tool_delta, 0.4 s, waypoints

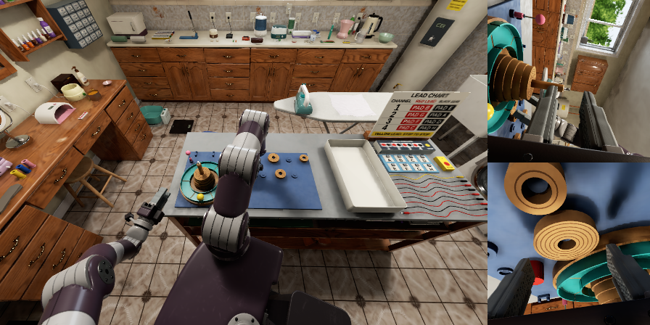R -51 788 562, -53 84 7, -15 -1 -99, 85. L -337 660 349, 29 0 96, 0 -100 0, 28. Base. Head -69 52. Camera 854, 0 79 61, 100 0 0

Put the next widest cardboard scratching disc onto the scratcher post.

R512501521500500499497 L500500500 B500500500 E501500
